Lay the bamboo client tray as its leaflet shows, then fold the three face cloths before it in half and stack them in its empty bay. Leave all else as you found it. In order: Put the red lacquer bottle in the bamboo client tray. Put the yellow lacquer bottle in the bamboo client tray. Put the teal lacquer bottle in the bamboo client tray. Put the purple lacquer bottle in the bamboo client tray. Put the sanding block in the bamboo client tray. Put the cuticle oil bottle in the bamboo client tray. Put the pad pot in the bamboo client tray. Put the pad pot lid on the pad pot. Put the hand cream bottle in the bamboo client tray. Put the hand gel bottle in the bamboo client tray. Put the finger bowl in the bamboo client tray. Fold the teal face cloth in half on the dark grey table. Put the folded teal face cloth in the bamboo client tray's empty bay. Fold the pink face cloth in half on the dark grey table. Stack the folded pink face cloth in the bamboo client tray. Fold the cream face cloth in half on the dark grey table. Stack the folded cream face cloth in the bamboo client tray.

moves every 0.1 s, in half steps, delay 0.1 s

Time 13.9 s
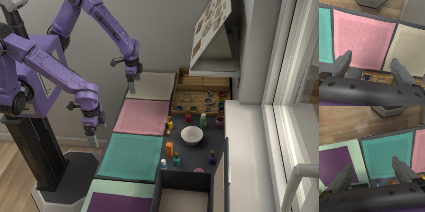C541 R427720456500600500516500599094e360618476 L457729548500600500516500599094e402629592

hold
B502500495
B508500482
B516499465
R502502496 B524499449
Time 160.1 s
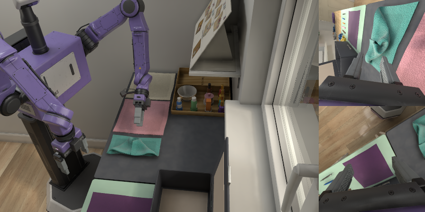C541 R413713420500600500550500587094e358610463 L461747498487555417509584554042e463641579

hold
L504502498500502496500
L510506498503506488500
L516510497505510478500e500502496
L524512495508514468500e500502496
L532516496510518458500e500500492
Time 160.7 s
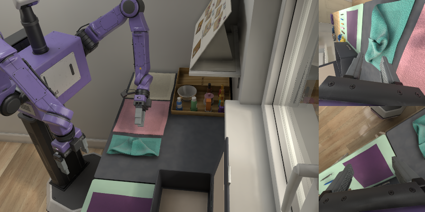C541 R413713420500600500550500587094e358610463 L462748497488556418516582554042e463641579

L538518494512522451500e499498486
L544522494515528443500e499500482
L548522494519534439500e497500480
L552520495523540433500e497498478
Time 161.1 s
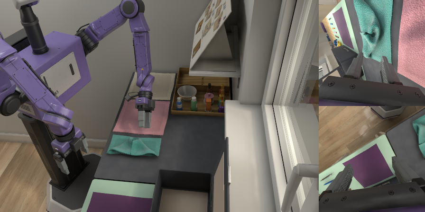C541 R413713420500600500550500587094e358610463 L469751496495565424546569556042e463642577

L554520495527546431500e497498476
L556518495531552429500e495498474
L554516495535558432500e495498470
L550512494539564434500e494498468
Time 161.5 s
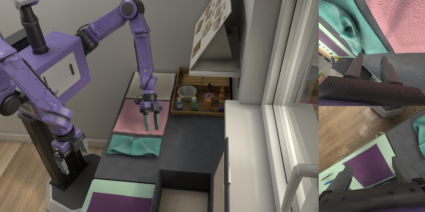C541 R413713420500600500550500587094e358610463 L478755495505576435583533545042e463642573

L544508496541570438500e494500466
L538504496543574442500e492498466
L532500496545578448500e492498466
L524498495546582454500e490498463
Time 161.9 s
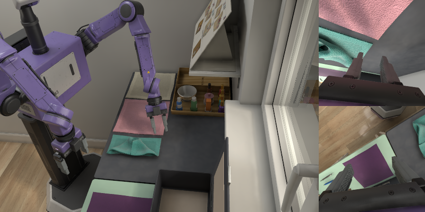C541 R413713420500600500550500587094e358610463 L487757494513587452599489508042e462642568

L514496495546584462500e490500465
L506494494544586470500e490500467
L498490494541586478500e491502470
L492488492539586484500e491502470
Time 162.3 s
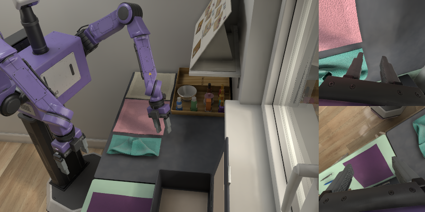C541 R413713420500600500550500587094e358611463 L490756493516594470583471453042e460642562

L484486491537584490500e491502472
L480484491532580496500e491504474
L478484491528574499500e493504478
L478484491524570503500e493504480
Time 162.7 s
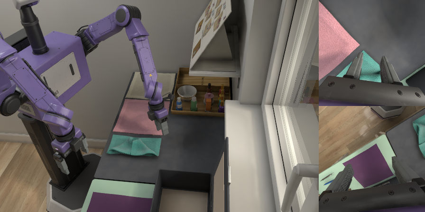C541 R413713420500600500550500587094e358610463 L488754492511598486545482412042e459642557

L476486491520564505500e495504482
L476486491516556507500e495502484
L478488493512548507500e495502486
L482490493508540506500e496502490
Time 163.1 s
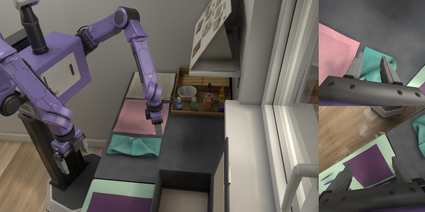C541 R413713420500600500550500587094e357610463 L484751490505600496506495400042e458643553

L488492495506530506500e496502492
L492494498504520504500
hold
hold
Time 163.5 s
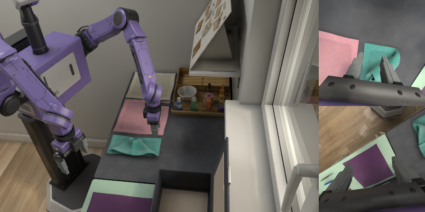C541 R413713420500600500550500587094e357611463 L481750489500600500485500401042e457643551

hold
hold
R500508506500498504500
R501524518500496510500e516506491
R502546536499492520500e531512479
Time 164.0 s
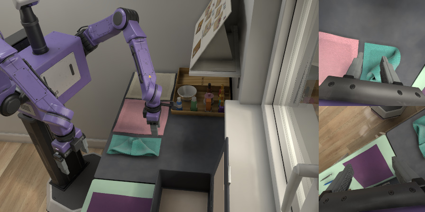C541 R413713421499600500549501587094e358611463 L481749489500600500484500401042e457643551

R505566554497488528500e544520468 L500500500
R506584574494482534500e560528461
R507596592492476534500e570540455
R511600609491472530500e577550450
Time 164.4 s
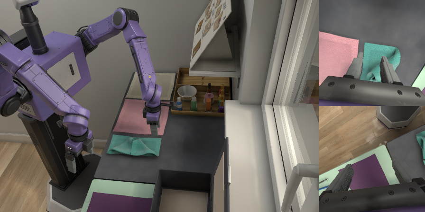C541 R413726431481598497541511591094e365614458 L481749489500600500484500401042e457643551

R518598623491468520500e579562448
R527592637494468508500e577570448
R535580652498472494500e573576447
R542562662503478482500e564580451
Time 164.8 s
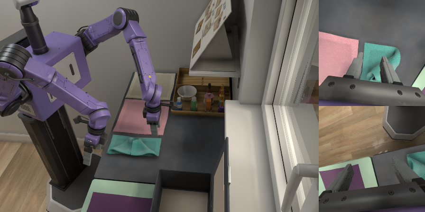C541 R417744454471595486520520596094e380624450 L481750489500600500484500401042e457643551

R546542664511484473500e554580455
R546524656518492469500e544578460
R545506640522498469500e534570466
R538496616519502473500e525560473
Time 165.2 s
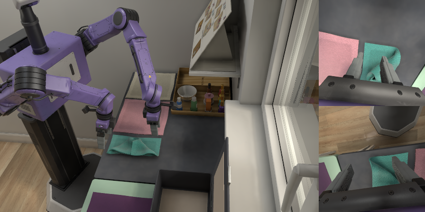C541 R425751483487599490514512598094e391639442 L481750489500600500484500401042e457643551

R530490588517504479500e517544479
R519490553513504485500e509528484
R511494525
hold
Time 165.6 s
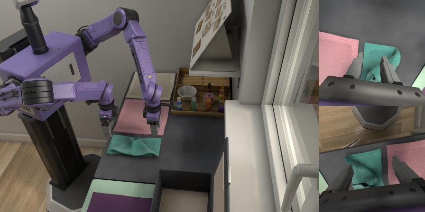C541 R430750498499600499516501599094e395647438 L481749489500600500484500401042e457643551

hold
hold
R498516500500500500460 L500516500
R498534500500500500460 L500534500
R500552502500500500460 L502552502
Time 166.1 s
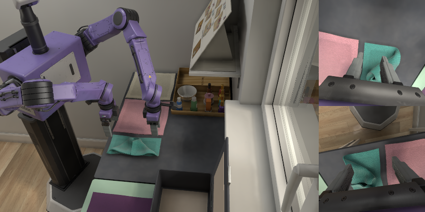C541 R430750498500600500517500599094e395648438 L481750489500600500484500401042e457643551

R502560500e524536509 L502560502
R502556502 L502558502
R498550500500500500466 L500548500
R498538500 L500538500
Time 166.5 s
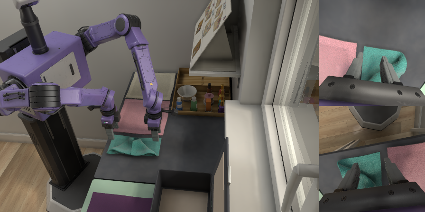C541 R431760498500600500517500599054e399654440 L481760489500600500484500401042e459649548

R498532500 L498532500500500500500
R500528502 L500528502
R500524500 L500526500
R500516500 L500516500
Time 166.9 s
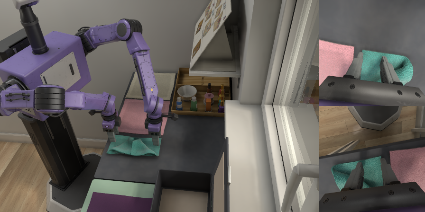C541 R430767498500600500517500599042e401657442 L481767490500600500484500401042e460653546

R500508500
hold
hold
R500502500500500500497 L500502500500500500497
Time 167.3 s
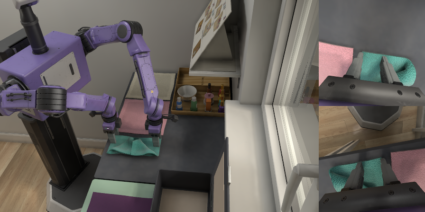C541 R430768498500600500517500599042e402658442 L481768490500600500484500401042e460654545

hold
L500502500500500500497
R500504500500500500496
R500504500500500500508 L500502500500500500497
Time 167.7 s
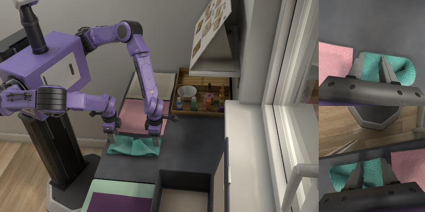C541 R430768498500600500517500599042e402658442 L481768489500600500484500401037e460654545

hold
R500502500502500500497 L500502500502500500497
hold
R500502500500500500497 L500502500500500500497
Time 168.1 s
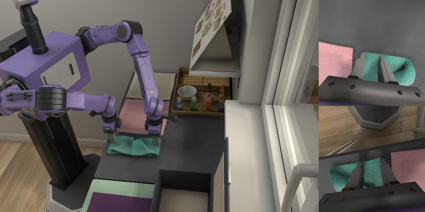C541 R430768498500600500516500599037e402658442 L481768489500600500484500401031e460654545

hold
R500504502500500502497 L500502502500500500497
Re500510494
R500502500502500500497 L500502500500500500497
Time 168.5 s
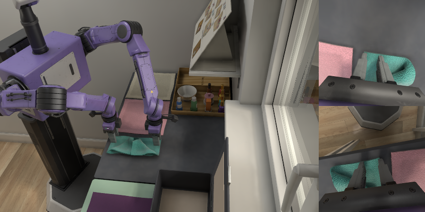C541 R430768498500600499516500599032e402658442 L481768489500600500484500401026e460654545

hold
R500502502500500500497 L500502500500500500497
hold
R500504502500500500497 L502502500500500502497
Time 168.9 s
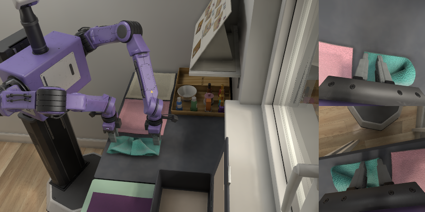C541 R430768498500600500516500599028e402659441 L481768489500600500484500401020e460654545

hold
R500502500500500500497 L502502500500500500497
hold
R500502500500500500497 L500502500500500500497
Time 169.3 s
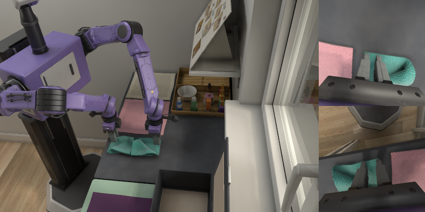C541 R430768498500600500516500599023e402658442 L481768489500600500484500401015e460655546

hold
R500504500502500500497 L500502500500500500497
hold
R500504500500500500497 L500502500500500500497
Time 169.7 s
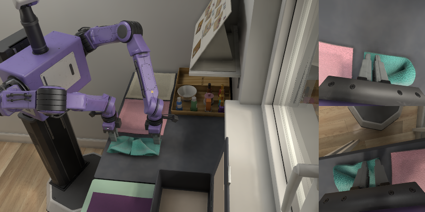C541 R430768498500600500516500599018e402658442 L481768490500600500484500401010e460654546

hold
L500502500500500500497
hold
R500502500502500502497
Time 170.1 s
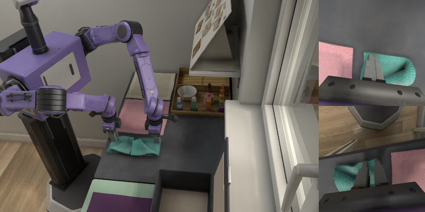C541 R430768498501600500516500599016e402658442 L481768490500600500484500401000e460654545

R500502500502500502508
R500504500500500500497
hold
hold
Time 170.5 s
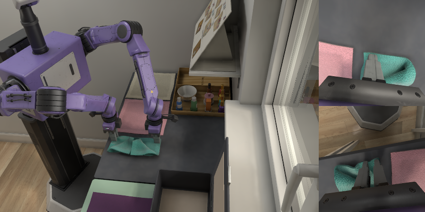C541 R430768498500600500516500599012e402659442 L481768490500600500484500401000e460654545

hold
hold
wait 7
R500502500500500502496 L500496498500500500540
L500490496500500500540
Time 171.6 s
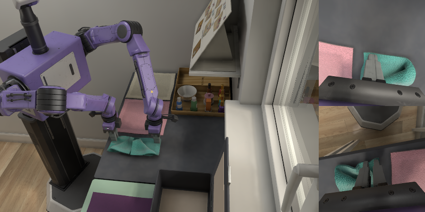C541 R430768498500600500516500599011e402658442 L481768490500600500484500401000e460654545

R500502500500500500497 L498488492500500500540
L497490488500500500526
L497494486
R500500498 L497498486
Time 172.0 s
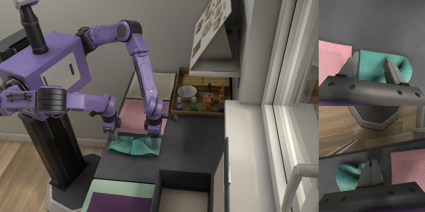C541 R430768499500600500516500599004e402658442 L481767488500600500484500401060e460654545

R500500500500500500497 L497500488
L498502492
R500500500
R500500500500500500504
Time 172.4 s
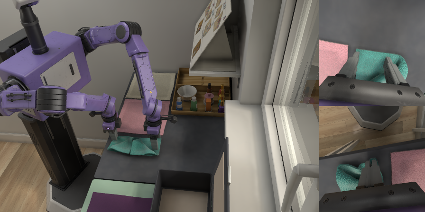C541 R430768498500600500516500599003e402658442 L480767486500600500484500401060e459654544

L500500500
R500500500500500500504
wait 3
L500504500
L500510500
L500512500
